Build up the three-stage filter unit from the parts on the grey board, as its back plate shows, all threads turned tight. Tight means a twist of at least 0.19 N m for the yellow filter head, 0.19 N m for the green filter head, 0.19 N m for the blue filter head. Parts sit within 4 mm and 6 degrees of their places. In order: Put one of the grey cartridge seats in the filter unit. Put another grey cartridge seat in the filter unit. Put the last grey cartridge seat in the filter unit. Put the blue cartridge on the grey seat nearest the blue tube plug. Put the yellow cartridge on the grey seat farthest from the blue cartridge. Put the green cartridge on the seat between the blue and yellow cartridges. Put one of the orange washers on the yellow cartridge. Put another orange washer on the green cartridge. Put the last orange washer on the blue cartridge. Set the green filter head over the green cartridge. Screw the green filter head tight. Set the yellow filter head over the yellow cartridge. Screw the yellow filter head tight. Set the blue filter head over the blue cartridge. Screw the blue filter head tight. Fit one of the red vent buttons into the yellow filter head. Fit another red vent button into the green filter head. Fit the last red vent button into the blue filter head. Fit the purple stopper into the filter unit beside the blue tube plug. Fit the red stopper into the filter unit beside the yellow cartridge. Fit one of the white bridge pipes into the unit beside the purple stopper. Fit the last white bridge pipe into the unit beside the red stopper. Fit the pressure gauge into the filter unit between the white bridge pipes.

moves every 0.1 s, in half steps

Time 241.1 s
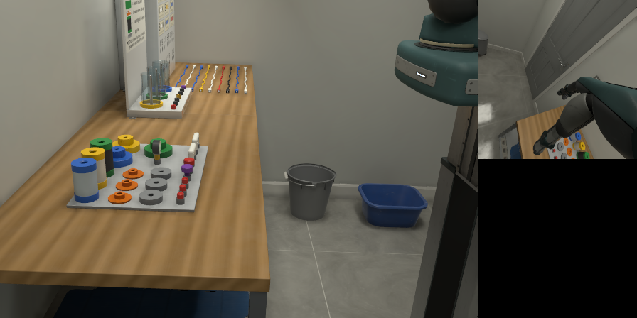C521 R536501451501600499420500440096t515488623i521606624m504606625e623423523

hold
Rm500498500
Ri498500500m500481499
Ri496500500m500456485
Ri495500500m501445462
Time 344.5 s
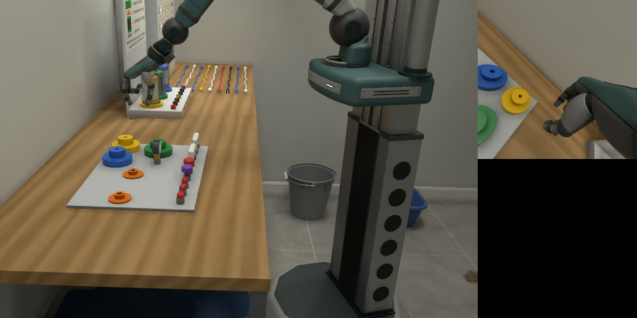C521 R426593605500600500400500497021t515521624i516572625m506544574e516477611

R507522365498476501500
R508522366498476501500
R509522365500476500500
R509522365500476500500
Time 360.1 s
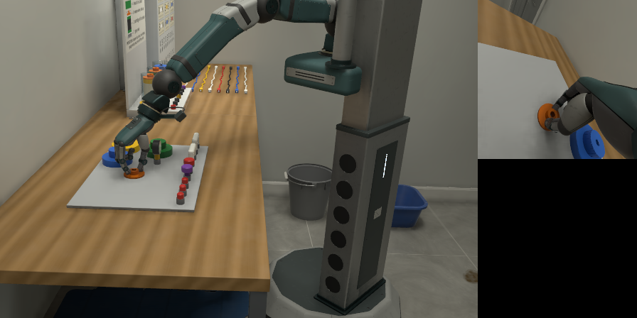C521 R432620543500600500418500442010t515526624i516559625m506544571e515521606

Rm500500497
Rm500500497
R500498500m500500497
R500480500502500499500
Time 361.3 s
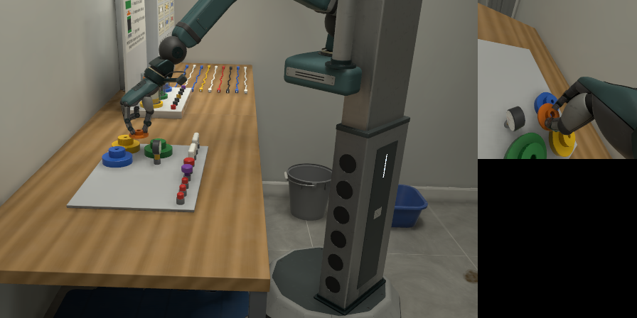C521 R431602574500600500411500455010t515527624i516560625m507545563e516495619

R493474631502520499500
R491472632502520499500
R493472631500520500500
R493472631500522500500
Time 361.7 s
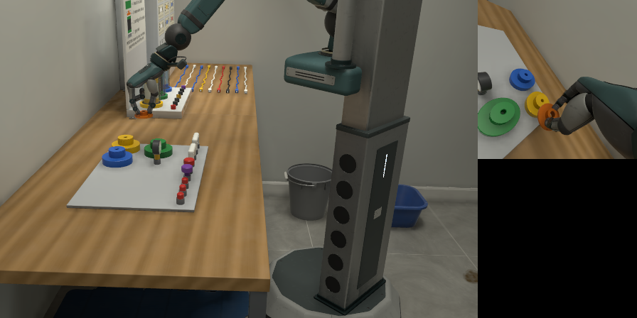C521 R430596602500600500405500470010t515527624i516560625m507545563e518485632

R490472630502522499500
R491472632502522499500
R494472633502522499500
R493472631500522500500
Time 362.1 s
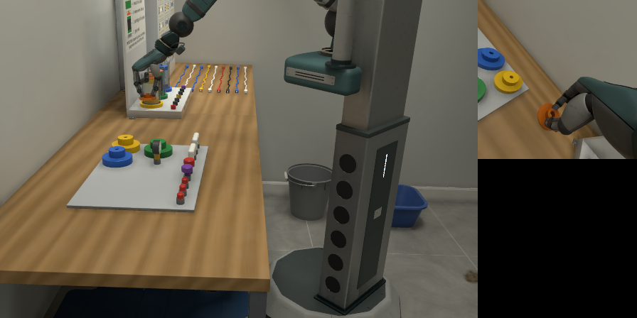C521 R428590630500600500401500487010t515527624i516560625m507545563e520478644

R491472632500524500500
R494472633500524500500
R494474633502522499500
R494474633502522499500
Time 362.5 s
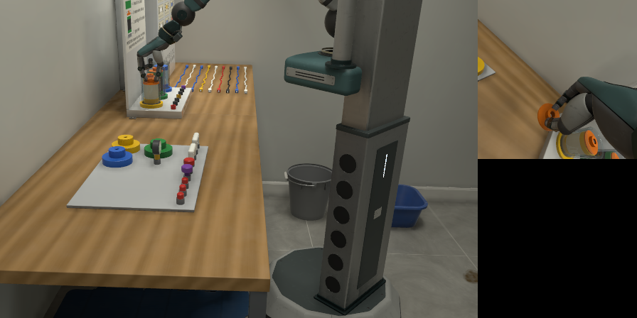C521 R427584657500600500400500504010t515527624i516560625m507545563e523474656

R492476634500524500500
R494482633500524500500
R495486634500522500500
R495494634502522499500
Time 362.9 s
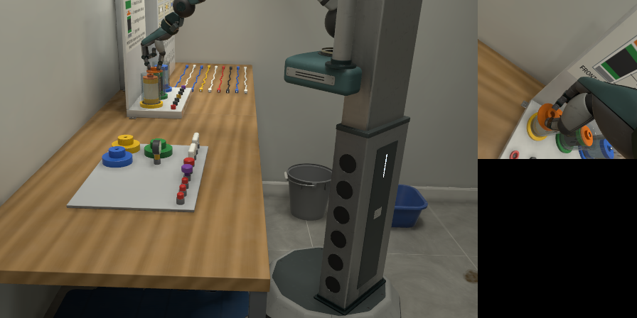C521 R425580686501600500402501522010t515527624i516560625m507545563e524475666

R495498634500522500500
R495500634501520502500
R495500634501520502500
R495502634500520500500
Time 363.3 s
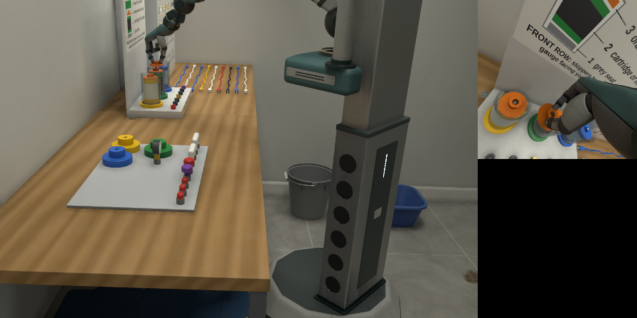C521 R424580714501600500407501538010t515527624i516560625m507545563e522480678

R495502634500520500500
R496502629501518502500
R498502620503516501500
R498502603503512501500
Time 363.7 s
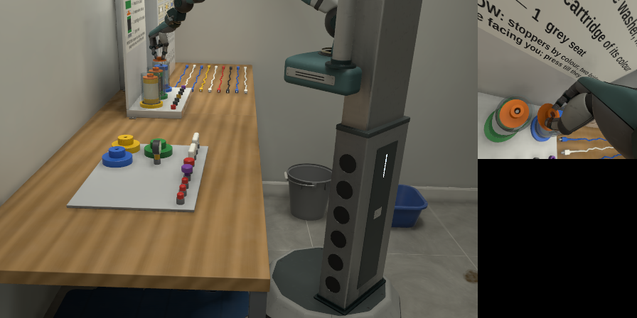C521 R423581741501600500413501549010t515527624i516560625m507545563e520490689

R499504583501510502500
R499504559501508502500
R500504539
R501504519500502500500
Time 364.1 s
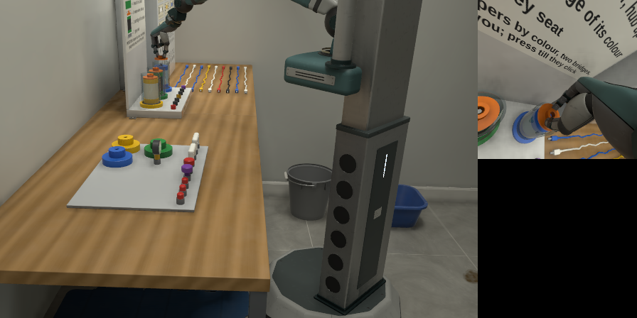C521 R422581752501600500415500553010t515527624i516560625m507545563e518498695

hold
R501500502
hold
R500502500
R498514501501500502500
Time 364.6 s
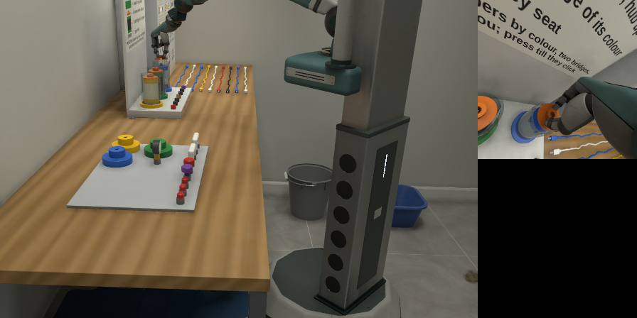C521 R422582753501600500416501554010t515527624i516560625m507545563e518498696

R497524502
R498526504
R499520503t500510498i501490497
R500512500t500503499i500497499
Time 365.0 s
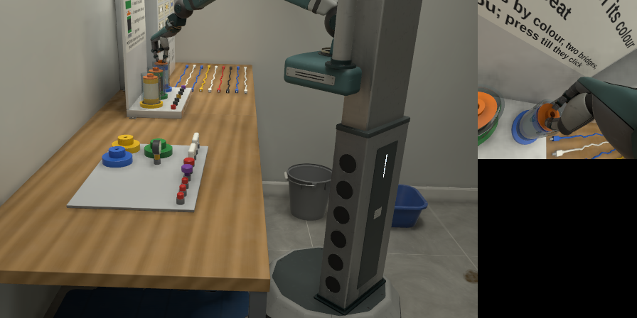C521 R422587753500600500416500554010t515527624i516560625m507545563e517501697

Rt500499500i500501500
Rt500497500i500503500
Rt500495500i500505500
Rt500494500i500510500m500499505
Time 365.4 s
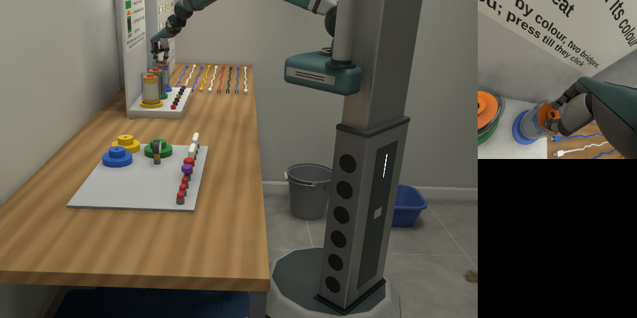C521 R422587753500600500416500554015t515523624i516563626m507545562e517502697

Rt500498500i500507500m500499504
Rt500502500m500499509
Ri499503500
Ri499503500m500500506
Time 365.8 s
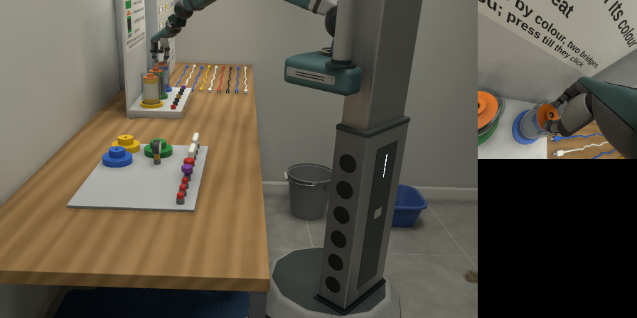C521 R422587753500600500416500554018t515522624i516568625m507543571e517501697

hold
Ri499504500
hold
R500498500i499504501
R500480500i499504501
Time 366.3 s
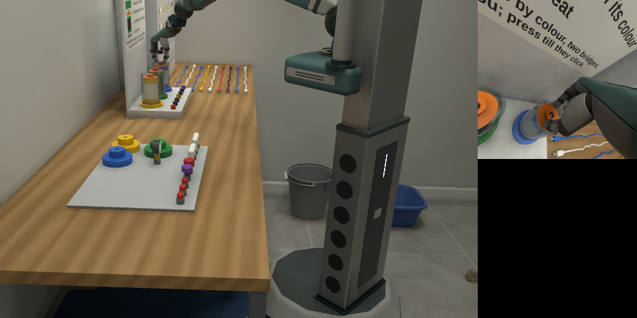C521 R422587753500600500416500554018t515523624i515569625m507543574e517501697

R499462496i500504501
R504462473500498500500i501500500
R507472447500494500500i501498500
R512488414499490498500
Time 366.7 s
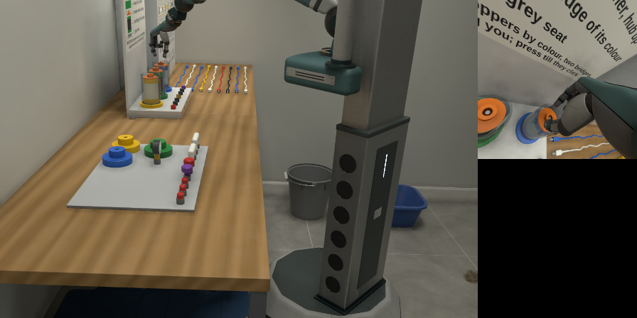C521 R423580747499600500414499552019t515523624i515572626m507543574e519494693

R515502388499486498500t500494500i500505500
R515506373500484500500t500488500i500512500
R516504368500482500500
R516500368499480498500
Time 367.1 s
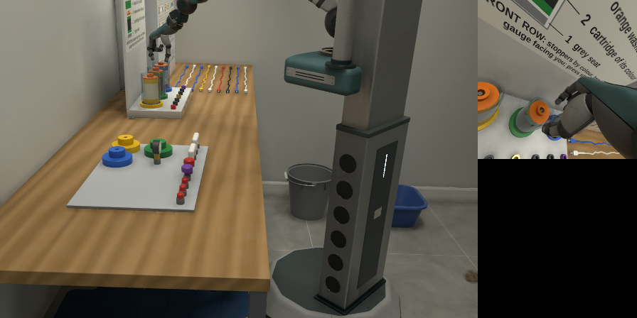C521 R426580721499600500409499541033t515514624i515581626m507543574e523482682

R516500368499480498500
R515500366499480498500
R514502364499478498500
R514506364500478500500
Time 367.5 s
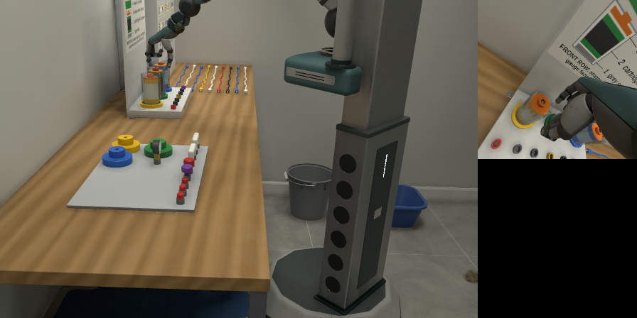C521 R430581693500600500403500526036t515511624i515582626m507543574e526474670

R515512366500478500500
R516520368499478498500
R516526368499478498500
R514530369500476500500
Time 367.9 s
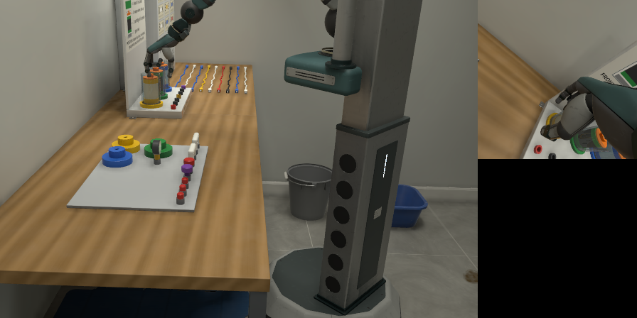C521 R433585665500600500400500509036t515511624i515582626m507543574e526471660

R514534369500476500500
R514534369499476498500
R516534368499476498500
R516534368498476501500
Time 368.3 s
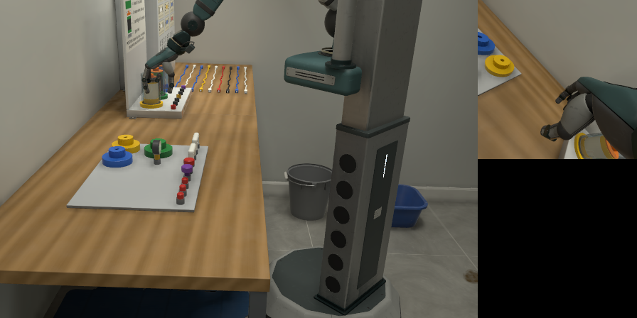C521 R436592637501600501400501490036t515511624i515582626m507543574e524474649

R517534369498476501500
R517534369498476501500
R517534369500476500500
R517532372500476500500
